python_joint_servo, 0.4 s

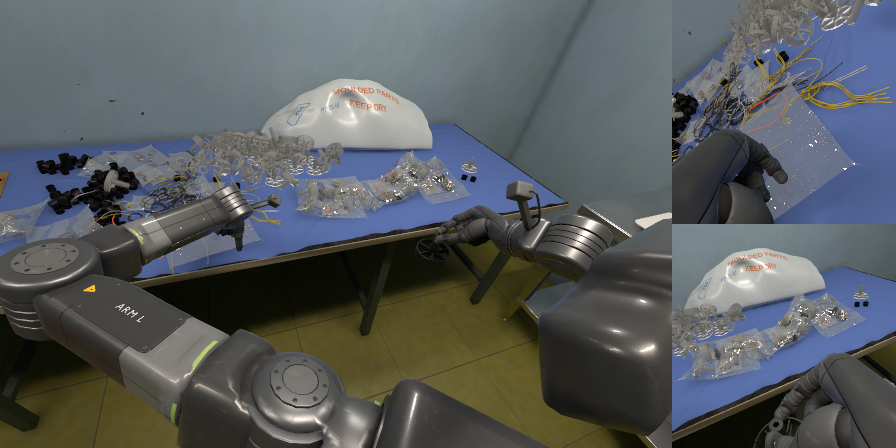R joints 93 17 -68 108 -127 68 -79, 491 141 239, -6 70 -71, 100 9 0, 3, tips 15 34 124, 16 60 126, 6 45 64, -10 43 57, -22 41 52. L joints 76 96 -78 101 53 -62 73, 415 629 41, 0 1 -100, -56 -83 -1, 28, tips 15 -17 124, 15 -76 125, 6 -43 74, -10 -40 66, -22 -39 59. Torso joints 173. Camera -17 167 633, 70 28 -65, 44 -89 9
right.servo_j([1.624, 0.299, -1.195, 1.892, -2.218, 1.179, -1.374])
right.gripper.move(0.003)
right.move_thumb(0.015, 0.034, 0.124)
right.move_index(0.016, 0.060, 0.126)
right.move_middle(0.006, 0.045, 0.064)
right.move_ring(-0.010, 0.043, 0.057)
right.move_little(-0.022, 0.041, 0.052)
left.servo_j([1.321, 1.684, -1.365, 1.758, 0.933, -1.084, 1.282])
left.gripper.move(0.028)
left.move_thumb(0.015, -0.017, 0.124)
left.move_index(0.015, -0.076, 0.125)
left.move_middle(0.006, -0.043, 0.074)
left.move_ring(-0.010, -0.040, 0.066)
left.move_little(-0.022, -0.039, 0.059)
torso.move(0.173)

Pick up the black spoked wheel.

right.servo_j([1.624, 0.300, -1.195, 1.891, -2.218, 1.179, -1.375])
right.gripper.move(0.000)
right.move_thumb(0.016, 0.042, 0.123)
right.move_index(0.017, 0.053, 0.124)
right.move_ring(-0.010, 0.043, 0.056)
right.move_little(-0.021, 0.041, 0.052)
left.servo_j([1.331, 1.814, -1.317, 1.660, 1.096, -1.010, 1.028])
left.move_middle(0.007, -0.044, 0.073)
left.move_ring(-0.010, -0.040, 0.065)
left.move_little(-0.021, -0.039, 0.059)
